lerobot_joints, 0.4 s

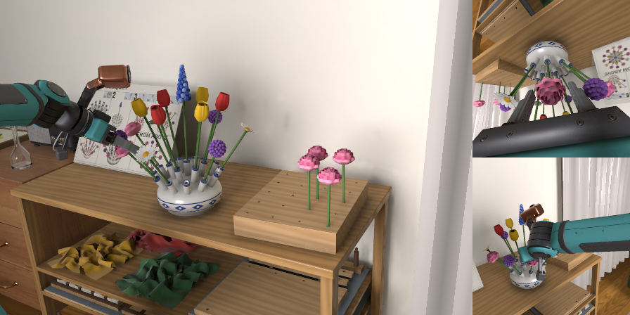R joints -94 -33 136 -46 44 61, 147 400 209, 46 63 -63, -83 56 -6, 66. Base. Camera 740 -611 570, -28 90 -34, 96 28 -6
{"j1.pos": -93.9, "j2.pos": -32.7, "j3.pos": 135.6, "j4.pos": -46.4, "j5.pos": 44.2, "j6.pos": 61.0, "grip.pos": 60, "forward.pos": 0.0, "left.pos": 0.0, "turn_left.pos": 0.0}

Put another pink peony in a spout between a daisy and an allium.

{"j1.pos": -91.9, "j2.pos": -35.4, "j3.pos": 129.4, "j4.pos": -37.5, "j5.pos": 50.6, "j6.pos": 49.3, "grip.pos": 60, "forward.pos": -0.1, "left.pos": 0.0, "turn_left.pos": 0.0}
